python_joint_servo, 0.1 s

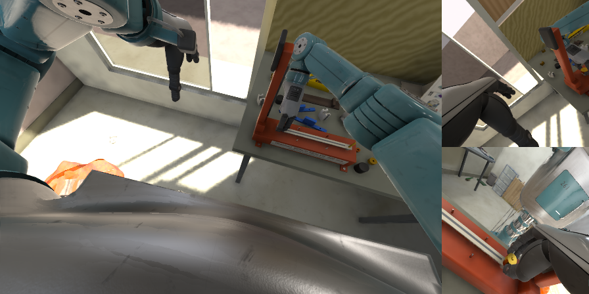R joints 76 2 -73 31 91 -114 -140, 475 -114 883, -9 1 -100, -99 14 9, 20, tips 15 26 124, 25 60 127, 7 61 126. L joints 81 42 -53 142 63 -115 81, 387 158 1107, 0 0 -100, -100 0 0, 96, tips 15 12 123, 21 -106 124, 4 -106 125. Torso joints 327. Base. Camera 120 15 1360, 42 10 -90, 24 -97 0
right.servo_j([1.320, 0.029, -1.276, 0.541, 1.594, -1.993, -2.443])
right.gripper.move(0.020)
right.move_thumb(0.015, 0.026, 0.124)
right.move_index(0.025, 0.060, 0.127)
right.move_middle(0.007, 0.061, 0.126)
left.servo_j([1.411, 0.726, -0.932, 2.474, 1.094, -2.014, 1.420])
left.gripper.move(0.096)
left.move_thumb(0.015, 0.012, 0.123)
left.move_index(0.021, -0.106, 0.124)
left.move_middle(0.004, -0.106, 0.125)
torso.move(0.327)
base.move(0.000, 0.000, 0.000)

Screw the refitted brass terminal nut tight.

right.servo_j([1.320, 0.029, -1.276, 0.541, 1.593, -1.992, -2.444])
right.gripper.move(0.003)
right.move_thumb(0.016, 0.039, 0.121)
right.move_index(0.023, 0.056, 0.124)
right.move_middle(0.006, 0.058, 0.123)
